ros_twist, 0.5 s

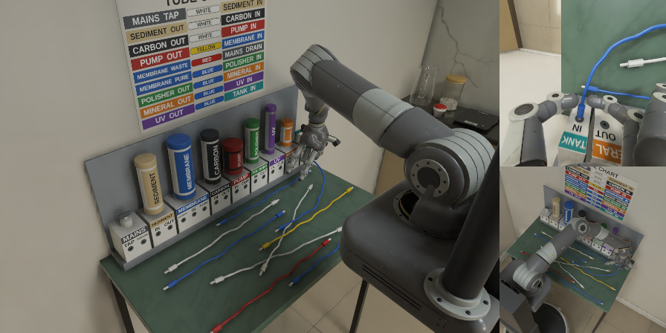R 668 -359 931, 11 -16 -98, -13 98 -17, 12, tips 0 -19 158, 30 123 158, 0 17 160, -30 124 157. Base. Camera -139 623 1715, 65 -53 -55, -63 -78 0

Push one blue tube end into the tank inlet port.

twist: {linear: {x: 0.012, y: 0.000, z: -0.001}, angular: {x: 0.00, y: 0.00, z: 0.00}}
gripper: {position: 0.000}
thumb: {thumb_x: 0.000, thumb_y: 0.013, thumb_z: -0.001}
index: {index_x: 0.000, index_y: 0.000, index_z: -0.002}
middle: {middle_x: 0.000, middle_y: -0.014, middle_z: 0.000}
ring: {ring_x: 0.000, ring_y: 0.002, ring_z: 0.000}
cmd_vel: {linear: {x: 0.000, y: 0.000}, angular: {z: 0.000}}
